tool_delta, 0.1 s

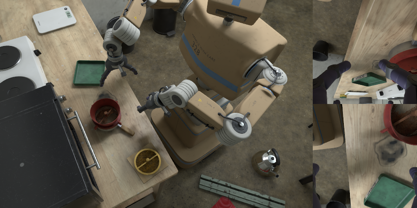R -126 884 635, 0 100 0, -90 0 -43, 126, tips 0 -82 142, 0 81 143. L -10 927 538, -43 83 36, -64 0 -77, 45, tips 0 31 146, 0 -31 147. Base. Camera 1823, 4 87 50, 100 -5 0

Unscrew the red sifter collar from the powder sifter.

R500500500500500500500t500500500i500500500 L500500500500500500501t500500500i500500500 B532495529
